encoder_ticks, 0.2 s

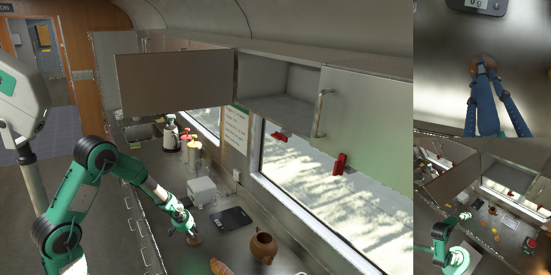R joints -24 0 30 117 1 6 -31, 598 249 920, 41 18 -90, 76 -62 22, 36. Torso joints 53. Camera 189 -824 2017, 38 83 -41, 91 -42 -1
1779,2050,2390,3385,2065,2114,1693,36,53

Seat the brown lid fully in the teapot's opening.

1779,2050,2390,3385,2064,2114,1693,0,53
